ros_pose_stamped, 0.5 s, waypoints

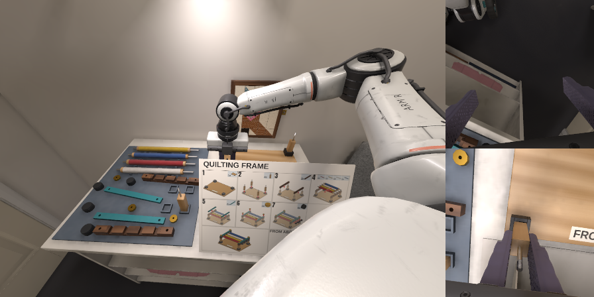R 449 -278 117, 0 0 -100, -61 -79 0, 23. L 320 359 204, 0 0 -100, 0 100 0, 128. Base. Head -34 40. Camera 140 -48 553, 63 -43 -64, -56 -83 0
right_pose: {position: {x: 0.4486, y: -0.2784, z: 0.1169}, orientation: {x: 0.947, y: -0.322, z: -0.001, w: 0.001}}
right_gripper: {position: 0.0228}
left_pose: {position: {x: 0.3198, y: 0.3586, z: 0.2036}, orientation: {x: -0.001, y: 1.000, z: 0.000, w: 0.000}}
left_gripper: {position: 0.1280}
base: {forward: 0.0000, left: 0.0000, turn_left: 0.000}
head: {pan: -0.600, tilt: 0.700}

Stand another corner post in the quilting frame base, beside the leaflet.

right_pose: {position: {x: 0.4487, y: -0.2786, z: 0.1023}, orientation: {x: 0.947, y: -0.322, z: -0.001, w: 0.001}}
right_gripper: {position: 0.0000}
left_pose: {position: {x: 0.3197, y: 0.3589, z: 0.2035}, orientation: {x: -0.001, y: 1.000, z: 0.000, w: 0.000}}
head: {pan: -0.597, tilt: 0.699}
